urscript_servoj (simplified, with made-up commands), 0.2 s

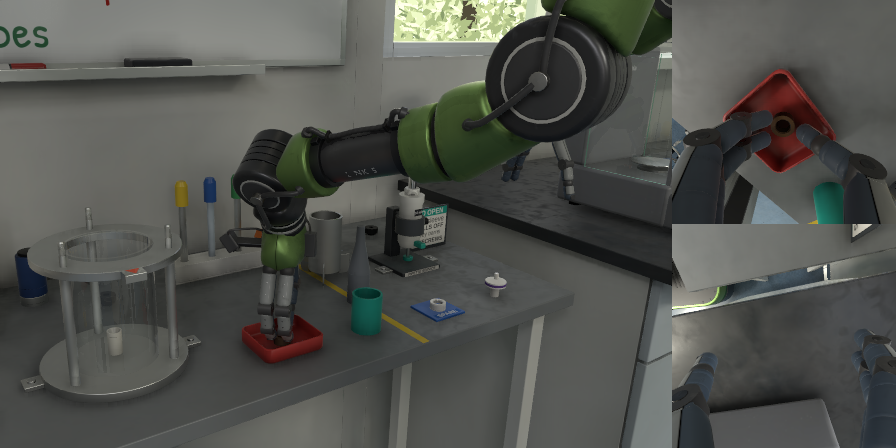R joints 0 39 37 0 -116 0, 600 -221 145, 0 0 -100, 100 0 0, 126, tips 0 -75 146, 12 74 147, -12 74 147. L joints 26 6 68 38 -63 99, 482 360 30, -4 3 -100, 77 -63 -5, 23, tips 0 21 145, 12 -19 146, -12 -20 146. Torso joints 816. Base. Camera -256 707 436, 83 -48 -31, -49 -87 3
right: servoj([0.0000, 0.6793, 0.6449, -0.0002, -2.0219, 0.0003])
right: rq_move(0)
right: set_thumb([0.000, -0.075, 0.146])
right: set_index([0.012, 0.074, 0.147])
right: set_middle([-0.012, 0.074, 0.147])
left: servoj([0.4608, 0.1040, 1.1875, 0.6662, -1.0927, 1.7361])
left: rq_move(208)
left: set_thumb([0.000, 0.021, 0.145])
left: set_index([0.012, -0.019, 0.146])
left: set_middle([-0.012, -0.020, 0.146])
set_torso([0.816])
set_base([0.000, 0.000, 0.0000])

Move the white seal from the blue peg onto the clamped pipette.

right: servoj([0.0001, 0.6783, 0.6467, -0.0001, -2.0226, 0.0002])
left: servoj([0.4608, 0.0667, 1.3438, 0.6334, -1.1881, 1.8151])
left: rq_move(205)
left: set_index([0.012, -0.020, 0.146])
set_base([0.000, 0.000, 0.0003])
